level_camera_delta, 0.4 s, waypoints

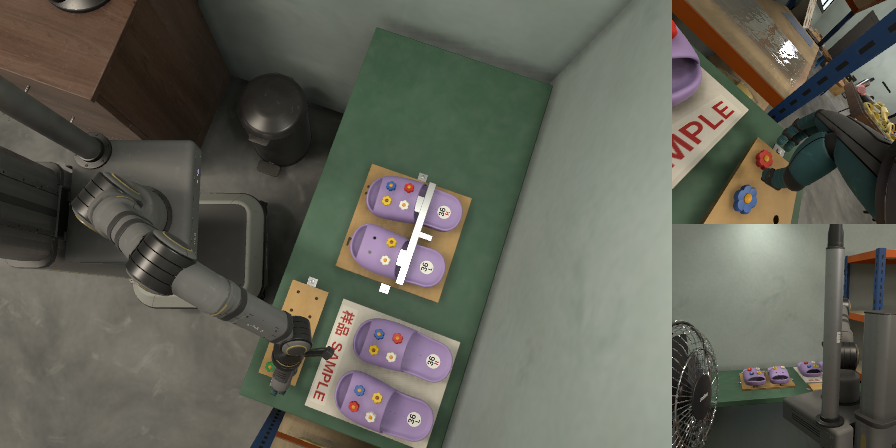R -112 1189 -170, 0 100 0, -42 0 -91, 36, tips 13 15 104, 18 63 105, 4 63 105. Base. Camera 1236, 0 99 15, 100 0 0

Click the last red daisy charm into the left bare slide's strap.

R503523496500501500499t500500500i501500500m500500500 B500500500
